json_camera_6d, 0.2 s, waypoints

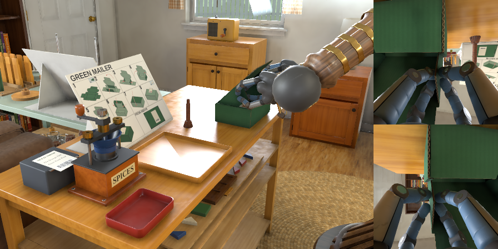R 320 -180 1562, -86 24 45, -51 -40 -76, 18, tips 0 -26 177, 12 -2 177, -3 12 177, -24 -5 176. L 217 -119 1402, -70 13 70, -26 87 -41, 6, tips 0 19 176, 7 2 177, -4 -7 177, -19 4 175. Base. Camera 537, 0 -93 -37
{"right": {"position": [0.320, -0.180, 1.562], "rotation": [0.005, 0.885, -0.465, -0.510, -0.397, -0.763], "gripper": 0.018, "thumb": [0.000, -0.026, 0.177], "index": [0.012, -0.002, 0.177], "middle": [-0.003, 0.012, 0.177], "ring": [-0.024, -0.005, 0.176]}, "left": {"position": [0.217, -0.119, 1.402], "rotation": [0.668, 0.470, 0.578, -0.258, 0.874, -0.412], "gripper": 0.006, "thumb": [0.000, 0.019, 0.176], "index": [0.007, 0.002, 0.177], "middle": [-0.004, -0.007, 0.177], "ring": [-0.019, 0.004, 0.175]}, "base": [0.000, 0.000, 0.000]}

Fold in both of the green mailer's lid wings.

{"right": {"position": [0.344, -0.181, 1.551], "rotation": [0.006, 0.885, -0.465, -0.510, -0.397, -0.763], "gripper": 0.018, "thumb": [0.000, -0.025, 0.177], "index": [0.012, -0.002, 0.177], "middle": [-0.003, 0.013, 0.177], "ring": [-0.024, -0.004, 0.176]}, "left": {"position": [0.218, -0.116, 1.403], "rotation": [0.673, 0.473, 0.568, -0.258, 0.871, -0.419], "gripper": 0.000, "thumb": [0.000, 0.010, 0.171], "index": [-0.010, 0.000, 0.166], "middle": [0.000, 0.010, 0.165], "ring": [-0.010, -0.005, 0.170]}, "base": [0.000, 0.000, 0.000]}
